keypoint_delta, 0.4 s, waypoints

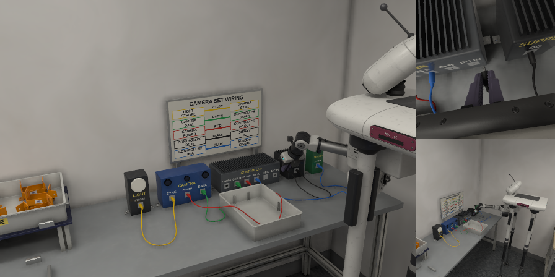R 354 745 1702, -22 83 52, 91 -1 40, 11. Base. Camera 838, -1 32 95, 100 3 0

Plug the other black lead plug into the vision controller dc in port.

R497503500511501504492501495 B500500500
